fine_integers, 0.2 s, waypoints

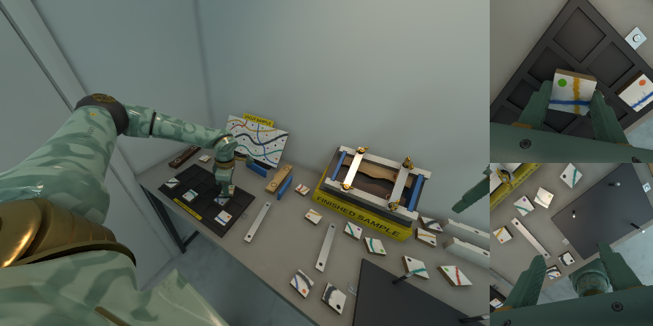R 478 -193 307, 0 1 -100, -39 -92 0, 64. L 443 357 65, -1 -1 -100, -88 -47 1, 45. Base. Head 36 39. Camera 128 50 546, 63 45 -63, 58 -81 0
47836,-19308,30652,-30728,6260,96,6365,44286,35705,6463,26798,-16137,-50,4493,0,0,0,6205,6833

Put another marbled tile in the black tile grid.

47843,-19316,30715,-30729,6258,91,6365,46112,39931,6111,24120,-19923,-85,3498,0,-2,0,6205,6833
